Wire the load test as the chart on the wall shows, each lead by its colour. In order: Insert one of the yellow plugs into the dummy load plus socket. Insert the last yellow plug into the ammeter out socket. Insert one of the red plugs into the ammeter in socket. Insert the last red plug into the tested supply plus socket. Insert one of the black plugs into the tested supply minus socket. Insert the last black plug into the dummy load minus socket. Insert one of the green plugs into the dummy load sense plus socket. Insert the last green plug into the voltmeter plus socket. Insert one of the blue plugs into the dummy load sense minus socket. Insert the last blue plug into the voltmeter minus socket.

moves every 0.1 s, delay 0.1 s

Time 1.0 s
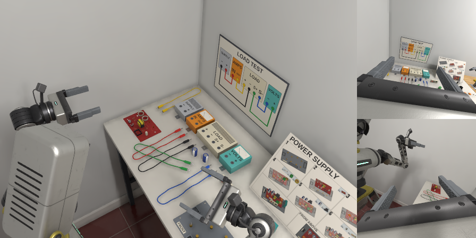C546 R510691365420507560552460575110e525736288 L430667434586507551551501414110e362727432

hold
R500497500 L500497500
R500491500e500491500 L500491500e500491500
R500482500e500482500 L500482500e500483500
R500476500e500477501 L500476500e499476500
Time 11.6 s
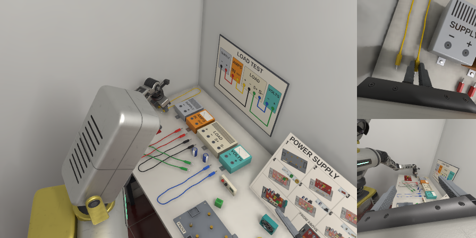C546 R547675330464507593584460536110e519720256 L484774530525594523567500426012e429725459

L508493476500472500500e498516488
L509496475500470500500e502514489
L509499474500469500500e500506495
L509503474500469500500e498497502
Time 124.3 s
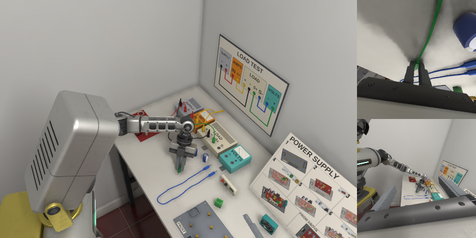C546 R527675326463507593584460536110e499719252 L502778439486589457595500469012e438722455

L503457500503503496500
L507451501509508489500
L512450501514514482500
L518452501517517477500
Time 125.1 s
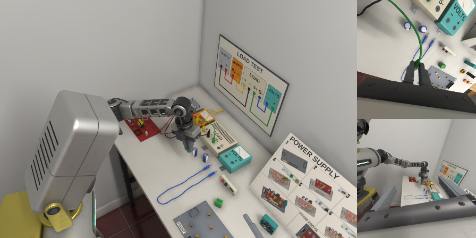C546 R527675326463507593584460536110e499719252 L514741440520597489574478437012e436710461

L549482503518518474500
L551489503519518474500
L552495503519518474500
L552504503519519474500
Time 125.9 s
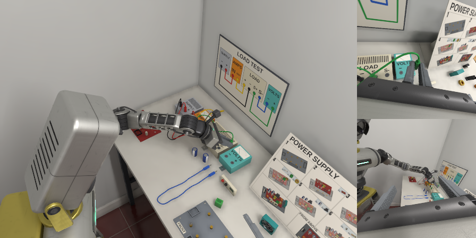C546 R527675326464507593584460536110e499719252 L555738442582557506513492401012e441718456

L505548500504504494500
L501538500
L500524501
L499511501
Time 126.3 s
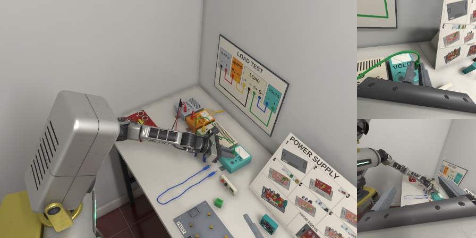C546 R527675326464507593584460536110e499719252 L560756442589545503503500400012e439727451

L499504500
hold
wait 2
L501503498
L501505497
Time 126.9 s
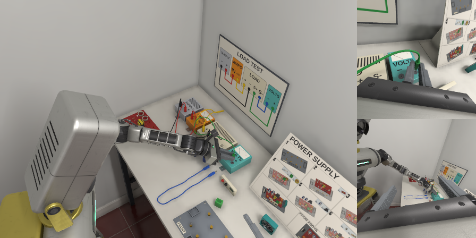C546 R527675326464507593584460536110e499719252 L559759442589545503503500400012e439728450

L500508498
L500510500
L500515500500500502500
L499519500500500503500
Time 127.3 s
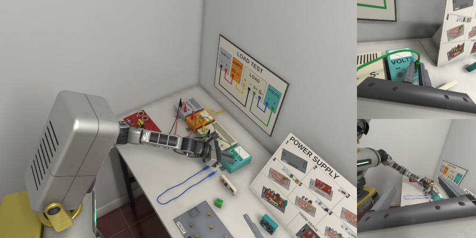C546 R527675326463507593584460536110e499719252 L560762441589545503503500400012e440729449

L498521500500500504500
L498522500500500506500
L497521500
L497520500
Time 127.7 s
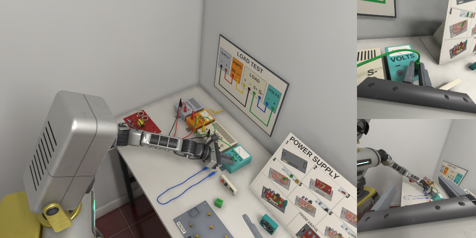C546 R526674326463507593584460536110e499719252 L560765441589546503503500400012e441730448

L498514500499500504500
L499508500499500502500
L499502500500499501500
L500498500500499500500
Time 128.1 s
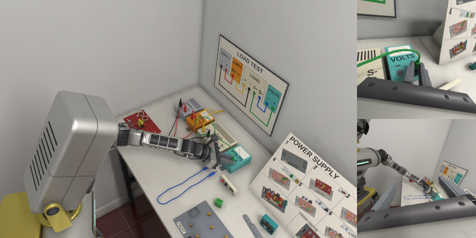C546 R527675326464507593584460536110e499720252 L560765441589546502503500400012e440731448

L500497500
hold
hold
L499497500500500500512
L498497500
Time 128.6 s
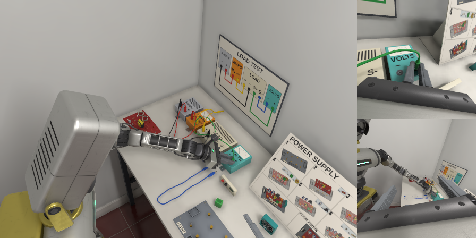C546 R527675326463507593584460536110e499719252 L560765441589546503504500400012e440731448

hold
hold
hold
hold
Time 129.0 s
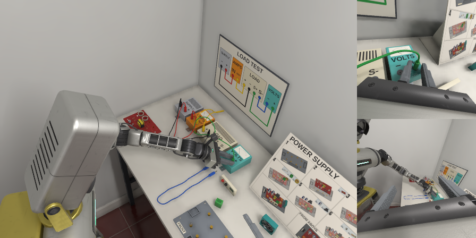C546 R527675326463507593584460536110e499719252 L559764441589546503504500400024e439731448

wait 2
L497498500e498496504
L494495499
L491489499
L487485500499501499500
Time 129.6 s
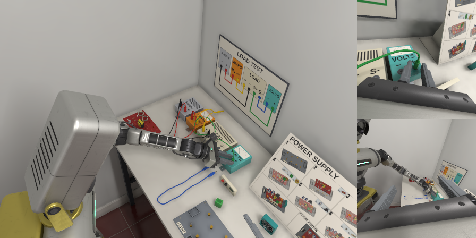C546 R527675326463507593584460536110e499719252 L558763441589546503504500400024e438730449

L486481500494501497500
L487481499487502495500
L488480498475503490500
L489479497464503486500
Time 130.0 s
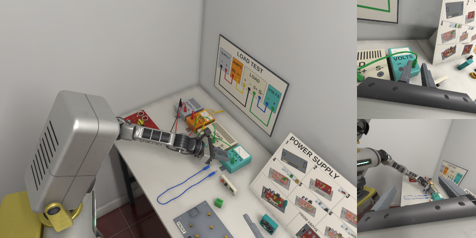C546 R527675326463507593584460536110e499719252 L552756441591542498502490400024e432726454

L489478499459502483500
L488478501458500483500e494476513
L487478501457497484500e492496503
L486479496457497484500
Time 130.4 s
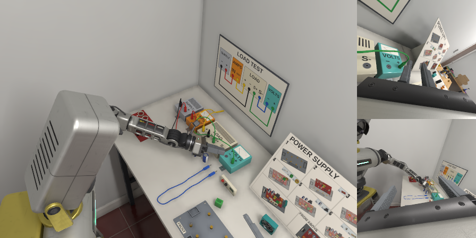C546 R527675326463507593584460536110e499719252 L547746441597512479491438422024e426716460

L486479497457495484500
L485481497457493486500
L483484497457491488500
L480488497457489490500
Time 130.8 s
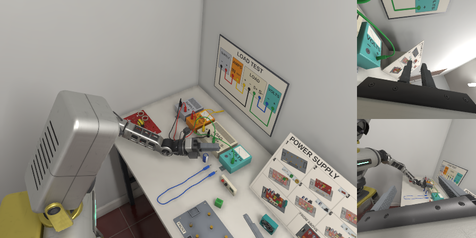C546 R527675326463507593584460536110e499719252 L541738439597479490477406474024e422722458

L479495497457487492500
L479503496458486494500
L482511496458486497500
L485517498457485499503e497527474
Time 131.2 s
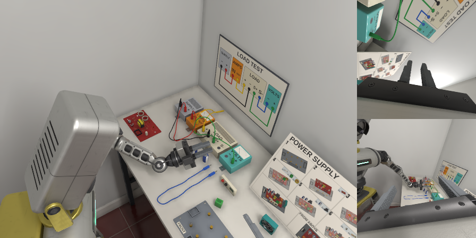C546 R527675326463507593584460536110e499719252 L532735438593471525465411530024e416733450

L488521499457484502500e502525474
L491524499458485506500
L495524500459485509500
L496525500459485512500
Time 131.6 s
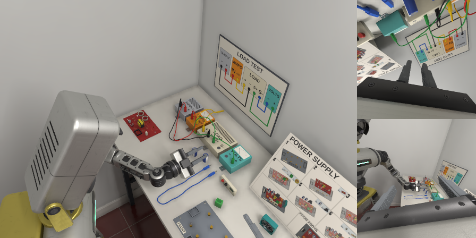C546 R527675326463507593584460536110e499719252 L526744437583501556455443569027e416744439

L498525500460487515500e523510484
L499526500460489519500e529504489
L501526500461490522500e536500491
L501525500464493524500e539497492
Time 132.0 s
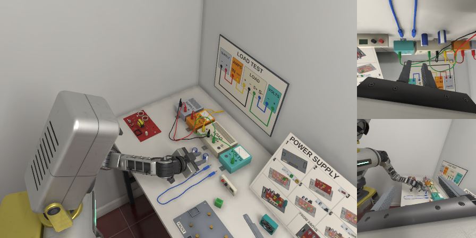C546 R527675326463507593584460536110e499719252 L525755438565553555447479582027e426749431

L502523500471496521500
L503521500480499516500
L503516501490500509500
L502509502
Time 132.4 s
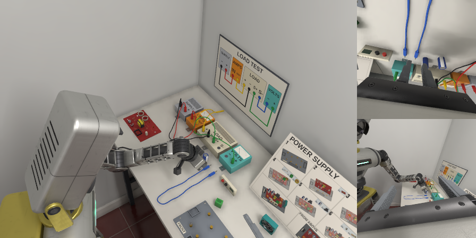C546 R527675326464507593584460536110e499719252 L526765438539588528445499583027e439747428

L501504501
hold
hold
L503506502500499499492
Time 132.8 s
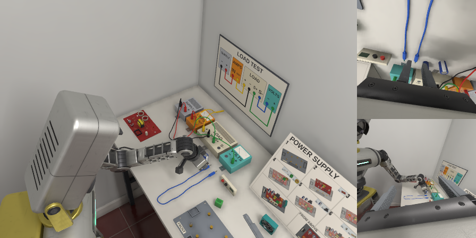C546 R527675326464507593584460536110e499719252 L527767438537589525445499583027e440747428

L505512504
L508520506
L510524507500499500500
L509520506
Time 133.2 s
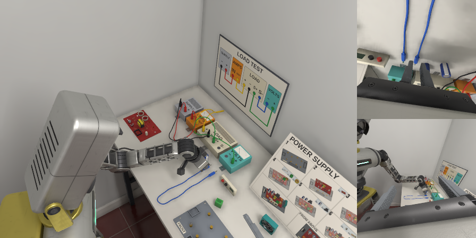C546 R527675326464507593584460536110e499719252 L529772440537589526444500583019e440747427

L506513504
L503506502500500499500
L501502501
hold
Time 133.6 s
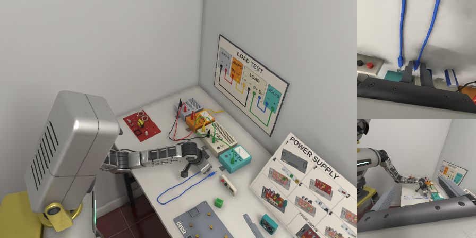C546 R527675326464507593584460536110e499719252 L532778442538589526443500582019e441748426

L500501501500500500481
hold
hold
hold
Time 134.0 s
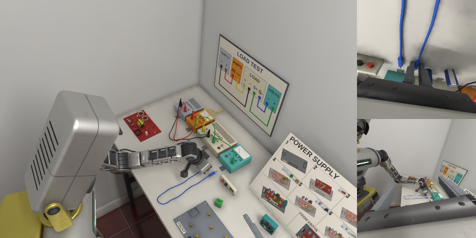C546 R527675326463507593584460536110e499719252 L532778442538589526443500582012e441748426

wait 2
L500498500
L500495500
L501489500
L501485500
L501483500501501501500
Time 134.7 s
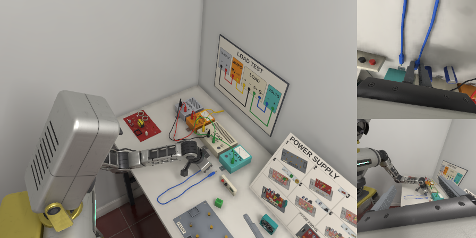C546 R527675326463507593584460536110e499719252 L532775442538589526443500582012e442747427

L500482500503503502500
L500483500509511507500
L501483501515520512500
L501483502519525515500
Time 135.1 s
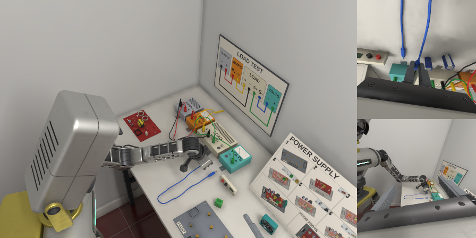C546 R527675326463507593584460536110e499719252 L532768442535589530454488588012e445745429

L501483502521527517500
L502483503522528517500
L503483505522529517500
L503484506522529517500
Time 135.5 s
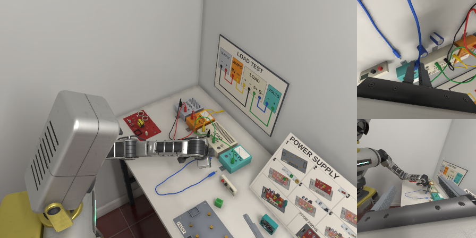C546 R527675326463507593584460536110e499719252 L533760443528584545499453588012e450737435

L503484507522528517500
L504485508523528516500
L504486509523528516500
L505487510522528517500
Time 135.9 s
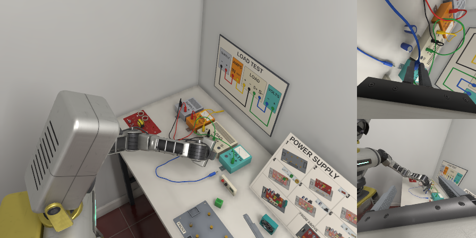C546 R527675326463507593584460536110e499719252 L534754446531573560546433558012e453730441

L506488511522529517500
L506490512522529517500
L507491514522528517500
L507494515522528517500
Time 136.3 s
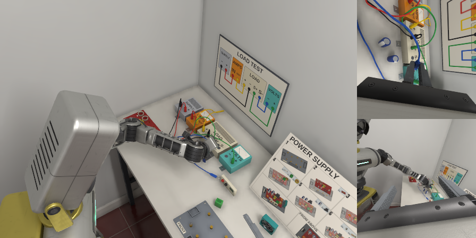C546 R527675326463507593584460536110e499719252 L537749451541561567578438508012e452723448

L507497514522529517500
L507502513522529517500
L506508512523528517500
L504513509522528516500
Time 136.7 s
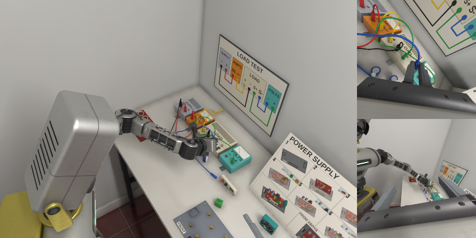C546 R527675326463507593584460536110e499719252 L540748457556551565583465456012e446716455

L502516505521527515500
L501516502515520512500
L501516501509511507500
L505512503504505503500
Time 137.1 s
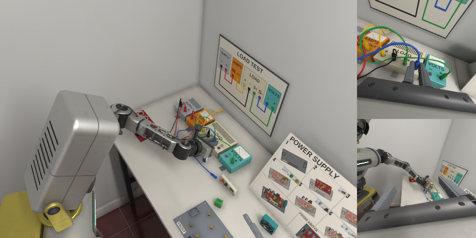C546 R527675326463507593584460536110e499719252 L541755459567547557566497425012e441713458

L509509505
L512505507
L513504507
L508501505
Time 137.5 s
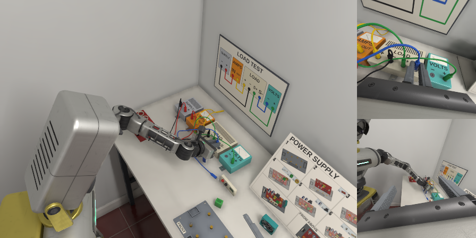C546 R527675326464507593584460536110e499719252 L545759462568547557564500423012e443714457

hold
hold
L500500500
hold
L501503499502500499500
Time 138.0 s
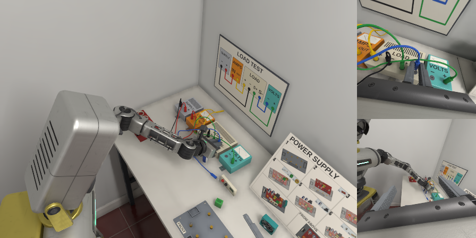C546 R527675326463507593584460536110e499719252 L546759463568546557564499423012e444714457

L502505498
L502507498502500499500
L501509499
L499515499499500501500
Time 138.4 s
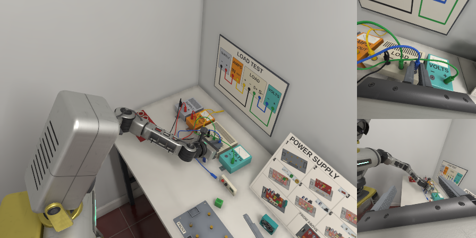C546 R527675326463507593584460536110e499719252 L547760462569544558564501423012e445716456

L499523500497500503500
L499529499496501505500
L499524499496500505500
L498521499
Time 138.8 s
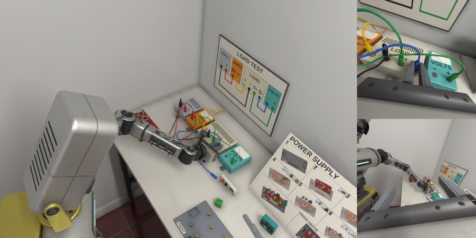C546 R527675326463507593584460536110e499719252 L547765462568545558564500423012e445718454

L498520499
L499514499498501503500
L499508499499501502500
L500502500499501501500
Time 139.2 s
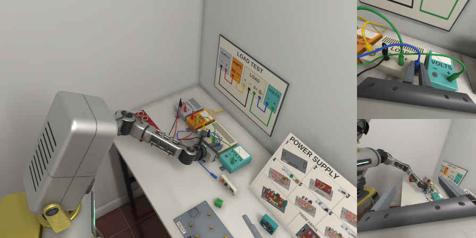C546 R527675325464507593584460536110e499720252 L547765462568544558564500424012e445718454

L500498500500500500500
L500497500
hold
hold
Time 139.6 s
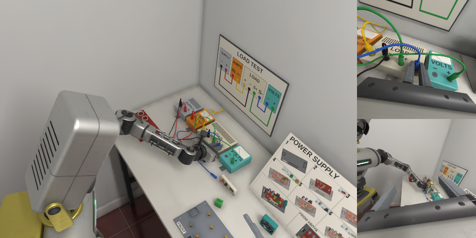C546 R527675326463507593584460536110e499720252 L547765462569544558564500423012e445718455

L500497499500500500512
L499497499
Le500496502
hold
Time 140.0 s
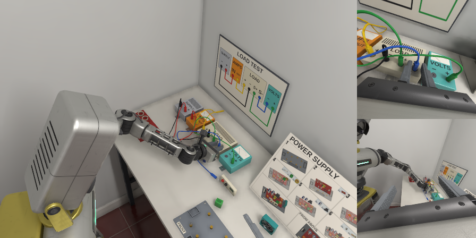C546 R527675326463507593584460536110e499719252 L547764462569544558564500423024e445717455

hold
hold
hold
hold
L497497497
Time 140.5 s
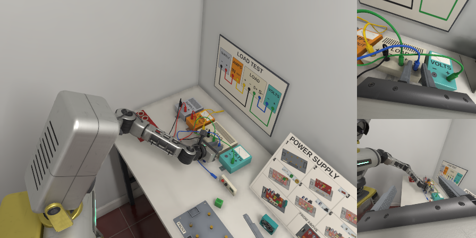C546 R527675326463507593584460536110e499719252 L547764462569544558564500423024e445717455

L493492494
L490484492
L488478489
L488472488496497500500
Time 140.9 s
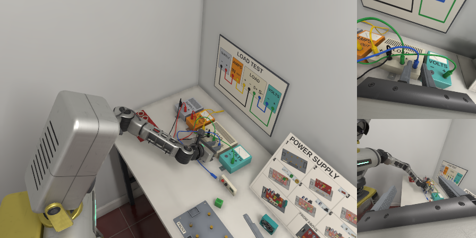C546 R527675326463507593584460536110e499719252 L543759459569545558564500423024e443715456

L488470488490492500500
L490469489481484501500
L491470488473478502500
L493470485469476502500
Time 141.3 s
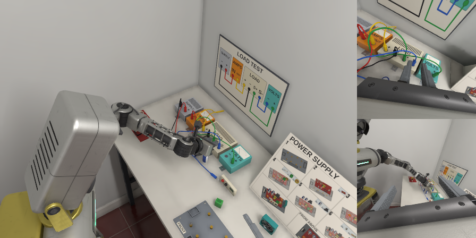C546 R527675326463507593584460536110e499719252 L538746454558557558576486437024e443711458

L493473482468475502500
L493483477468475502500
L494496473468475503500
L496512476468475503500
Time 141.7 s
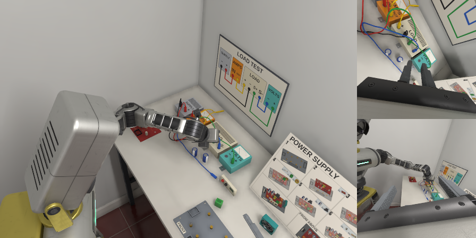C546 R527675326463507593584460536110e499719252 L535737445537583541593468481024e452709455

L498525482468475502500
L499533487468475502500
L500534490468476502500
L501534492469476502500e491515497
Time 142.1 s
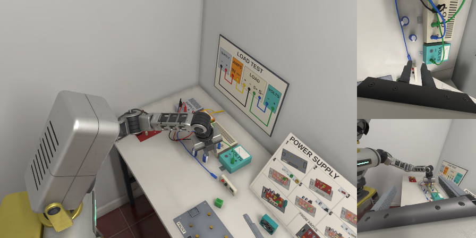C546 R527675326463507593584460536110e499719252 L534748437524597508592475531024e455715451

L502534493470476502500e490516496
L502532494476480501500
L502530495483486501500
L503522497491493500500
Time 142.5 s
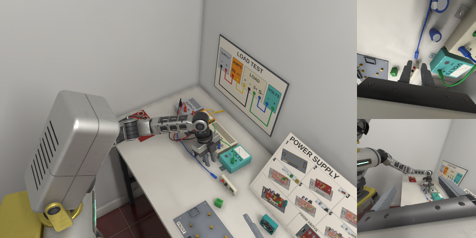C546 R527675326464507593584460536110e499719252 L535762434524594477576497565024e451722449

L502514498
L501506499
hold
L500500500
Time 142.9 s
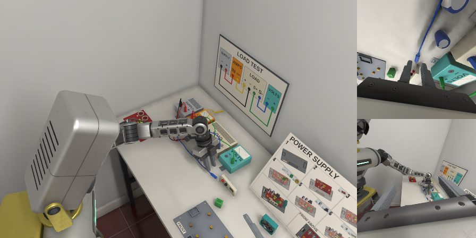C546 R527675326464507593584460536110e499719252 L536767434525593473574500568024e450725447

hold
L500501500
L502505499
L504511497
L507519494500499500500
L508525493
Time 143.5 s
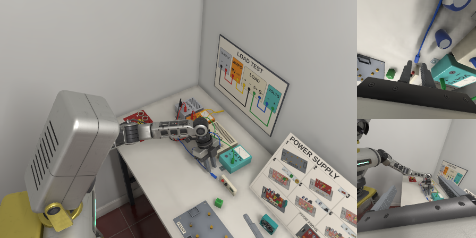C546 R527675326463507593584460536110e499719252 L536769433525593473574500568024e451726446

L506522494
L504514496
L502507498
hold
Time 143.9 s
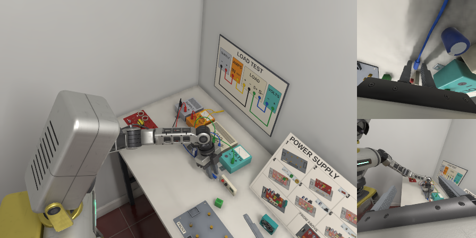C546 R527675326463507593584460536110e499719252 L539778431526593473573500568024e453729443

L500500500500500500476
hold
hold
hold
